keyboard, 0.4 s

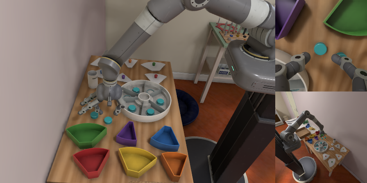R -77 735 702, -4 100 0, -100 -4 -5, 48, tips 0 -37 176, 30 125 156, 0 35 178, -30 125 157. Camera 812, 6 65 76, 100 -9 0

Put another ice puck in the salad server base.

> a2 f18 w1 x1
